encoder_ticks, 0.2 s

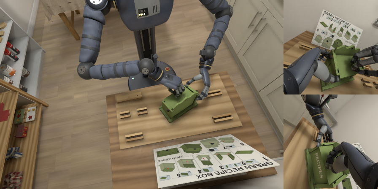R joints 53 31 -71 112 41 -52 9, 497 33 950, 30 12 -95, 38 90 23, 18, tips 15 28 125, 21 60 126, 3 62 125, -13 54 122, -28 56 109. L joints 8 47 -35 116 18 -27 96, 511 122 917, 27 -82 -50, -95 -31 -1, 79, tips 14 -1 125, 21 -95 126, 4 -95 125, -12 -90 122, -28 -92 108. Torso joints 738. Camera 816 -138 1685, -43 -1 -90, 24 96 -12
2656,2402,1245,3328,2515,1461,2147,18,15,28,125,21,60,126,3,62,125,-13,54,122,-28,56,109,2137,2578,1647,3367,2250,1741,3144,79,14,-1,125,21,-95,126,4,-95,125,-12,-90,122,-28,-92,108,738

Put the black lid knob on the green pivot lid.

2525,2336,1322,3379,2221,1309,2451,3,17,44,121,20,50,123,4,57,124,-13,54,122,-28,56,109,2137,2578,1647,3367,2250,1742,3144,64,15,-15,125,21,-88,126,5,-89,125,-12,-91,122,-27,-92,108,738
